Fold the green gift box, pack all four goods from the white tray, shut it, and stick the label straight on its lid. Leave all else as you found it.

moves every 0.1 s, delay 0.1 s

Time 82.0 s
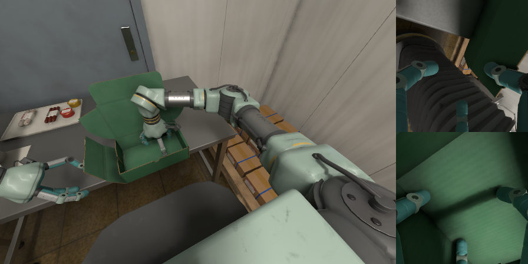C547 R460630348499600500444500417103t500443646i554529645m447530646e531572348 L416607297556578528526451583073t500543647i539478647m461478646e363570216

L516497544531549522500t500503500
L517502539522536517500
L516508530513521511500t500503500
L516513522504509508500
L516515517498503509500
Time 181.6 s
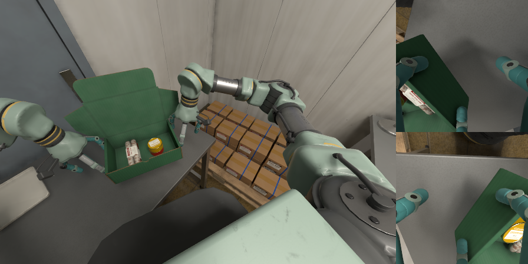C548 R487616352481598491412479458103t500441646i551530647m448530647e567570347 L412615316519598509411521458103t500560647i552470647m448470647e370565248

B506494514
B504495512
B504495511
B503496509
B503497507
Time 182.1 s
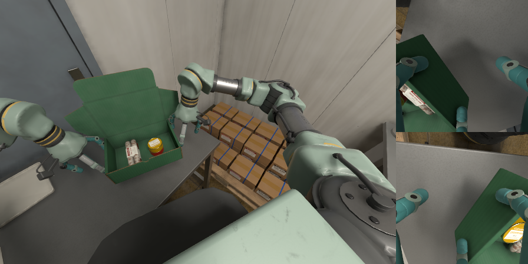C548 R487616352481598491412479458103t500441646i551530647m448530647e567570347 L412615316519598509411521458103t500560647i552470647m448470647e370565248

B501498505
hold
Ri501517498 B501500502
B502499503
B502498506
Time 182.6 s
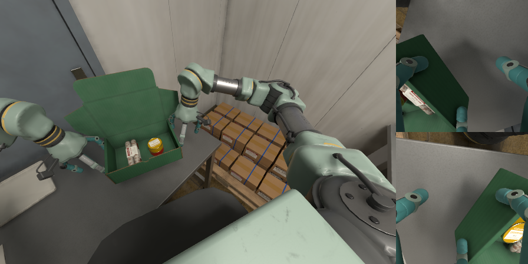C548 R487616352481598491412479458103t500441646i552530647m448530647e567570348 L412615316519598509411521458103t500560647i552470647m448470647e370565248

B503496509
B504495512
Ri502518497 Lm496489498 B506494514
B506493516
B507493517
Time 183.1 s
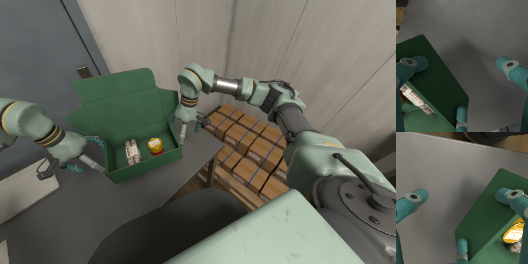C548 R487616352481598491412479458103t500441646i552530647m448530647e567570348 L411615316519598509411521458103t500560647i552470647m448470647e370565248

B506492518
Rm499511498 B506493517
B506493517
B506494515
B505494513
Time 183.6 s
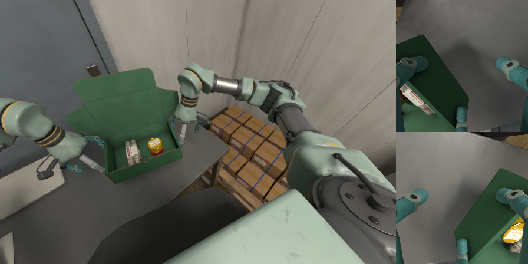C548 R487616352481598491412479458103t500441646i552530647m449530647e567570347 L412615316519598509411521459103t500560647i552470647m448470647e370565248

B504496510
B503497507
B501499504
hold
hold
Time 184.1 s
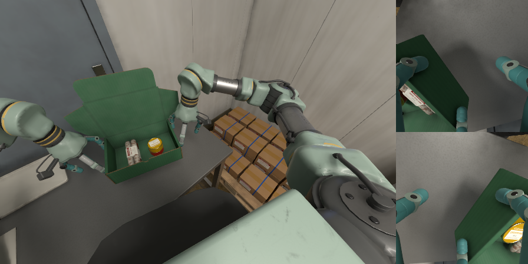C548 R487616352481598491412479458103t500441646i552530647m448530647e567570347 L412615316519598509411521458103t500560647i552470647m448470647e370565247

hold
Rm498511499
hold
hold
hold
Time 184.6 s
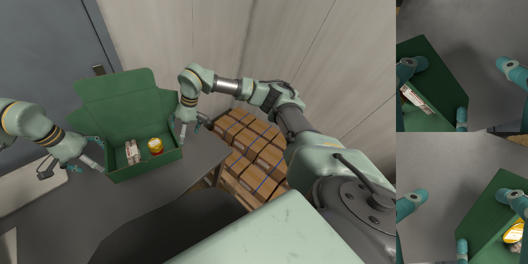C548 R487616352481598491412479458103t500441646i551530647m448530647e567570347 L412615316519598509411521458103t500560647i552470647m448470647e370565248

hold
R494499495 L508499501
R494505495e492508501 L508505502e504508508
R494513495e493516501 L508513502e504516508
R494523495e493525501 L508522502i505480496m497490498e504525508
R494529495e493531501 L508529502e504530507
